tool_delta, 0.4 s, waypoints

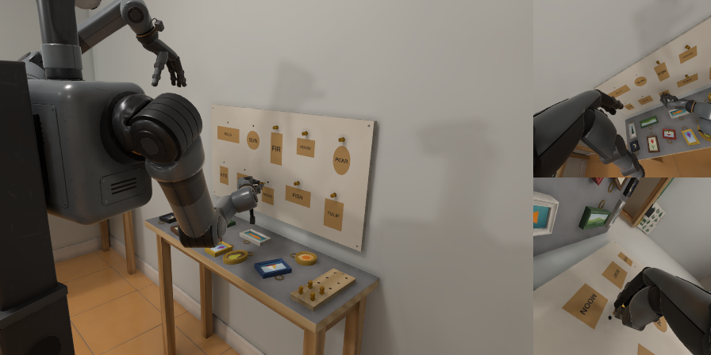R -20 391 1315, 63 0 78, -78 0 63, 0, tips 16 40 122, 24 53 124, 6 58 124, -14 43 56. L -313 12 1176, 0 100 0, -48 0 -88, 96, tips 17 13 122, 29 -106 123, 6 -107 125, -18 -107 121. Base. Camera 596, 1 26 96, 100 -2 0

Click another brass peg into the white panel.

R500497522501494500500t508537478i498481491m500477485r500500500 L500500500 B500500500
